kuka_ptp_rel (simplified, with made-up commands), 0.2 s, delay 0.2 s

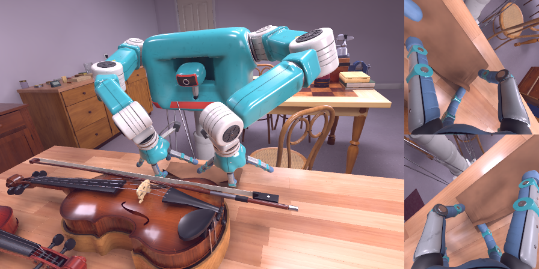R joints 85 5 -83 42 114 -95 44, 429 14 32, -49 1 -87, 86 13 -49, 37, tips 0 -25 123, 96 0 109, 0 25 123, -90 0 114. L joints 81 44 -92 76 -64 90 -129, 431 223 33, -49 0 -87, -86 -13 49, 37, tips 0 25 123, 95 0 110, 0 -25 123, -96 0 108. Torso joints 500. Camera 954 338 390, -85 -32 -41, -32 94 -9

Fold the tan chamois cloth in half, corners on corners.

R: PTP_REL {A1 0.72, A2 3.75, A3 -1.13, A4 9.96, A5 -3.76, A6 6.06, A7 5.73}
R: GRIP(36.3)
R: SET_ring({ring_x -2.5, ring_y 0.0, ring_z -2.1})
L: PTP_REL {A1 0.69, A2 3.69, A3 -0.40, A4 8.01, A5 -5.61, A6 -6.97, A7 5.08}
L: GRIP(36.7)
